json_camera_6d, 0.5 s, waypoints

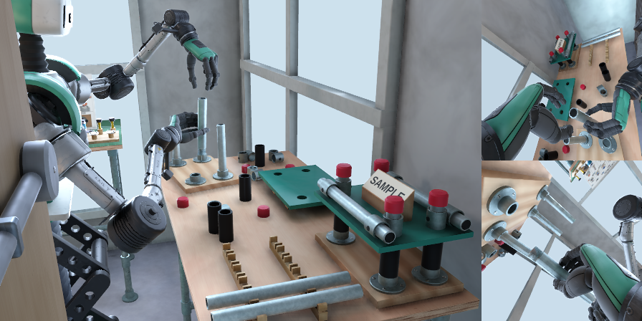R -119 -97 1421, 83 -21 51, -55 -24 80, 17, tips 15 31 124, 21 64 125, 3 64 125, -12 64 121, -28 60 109. L -118 -230 1387, 3 95 32, -79 -18 59, 44, tips 15 -17 124, 24 -76 125, 6 -76 125, -10 -40 65, -21 -40 59. Base. Camera 566, -3 -95 -32
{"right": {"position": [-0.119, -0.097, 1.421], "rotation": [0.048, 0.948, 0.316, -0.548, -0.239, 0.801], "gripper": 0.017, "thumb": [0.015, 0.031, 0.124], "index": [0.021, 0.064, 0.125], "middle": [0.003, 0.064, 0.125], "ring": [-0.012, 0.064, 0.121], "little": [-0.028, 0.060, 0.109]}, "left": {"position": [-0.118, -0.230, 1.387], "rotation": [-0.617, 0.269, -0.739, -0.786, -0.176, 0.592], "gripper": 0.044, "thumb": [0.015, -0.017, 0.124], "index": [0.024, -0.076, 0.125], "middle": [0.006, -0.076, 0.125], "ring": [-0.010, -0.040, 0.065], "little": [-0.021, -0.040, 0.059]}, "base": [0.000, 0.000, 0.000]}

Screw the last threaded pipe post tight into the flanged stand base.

{"right": {"position": [-0.119, -0.097, 1.421], "rotation": [0.048, 0.948, 0.315, -0.548, -0.239, 0.801], "gripper": 0.002, "thumb": [0.012, 0.055, 0.115], "index": [0.021, 0.050, 0.121], "middle": [0.004, 0.055, 0.121], "ring": [-0.012, 0.061, 0.121], "little": [-0.027, 0.060, 0.109]}, "left": {"position": [-0.123, -0.226, 1.381], "rotation": [-0.651, 0.261, -0.713, -0.758, -0.188, 0.624], "gripper": 0.044, "thumb": [0.016, -0.017, 0.124], "index": [0.024, -0.077, 0.125], "middle": [0.006, -0.076, 0.125], "ring": [-0.010, -0.040, 0.066], "little": [-0.021, -0.039, 0.060]}, "base": [0.000, 0.000, 0.000]}
